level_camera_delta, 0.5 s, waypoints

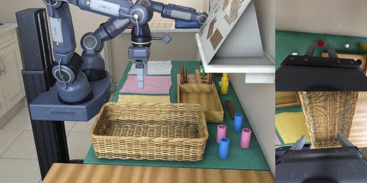R 4 381 1022, 0 100 0, -12 0 -99, 110. L 423 492 1650, 41 91 -5, -12 0 -99, 42. Base. Camera 611, -1 39 92, 100 4 0

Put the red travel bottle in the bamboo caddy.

R500500500500500500500 L512520500500501499497 B500500500
